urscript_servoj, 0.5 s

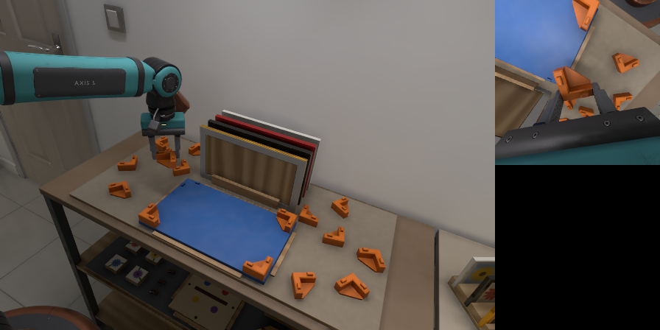R joints 16 -4 106 0 78 -54, 586 -154 141, 0 0 -100, -61 79 0, 53. Camera -10 -648 645, 76 31 -57, 42 -90 8
servoj([0.2867, -0.0766, 1.8568, 0.0033, 1.3589, -0.9470])
rq_move(133)

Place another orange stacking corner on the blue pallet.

servoj([0.3101, -0.0338, 1.8606, 0.0026, 1.3165, -1.4120])
rq_move(156)
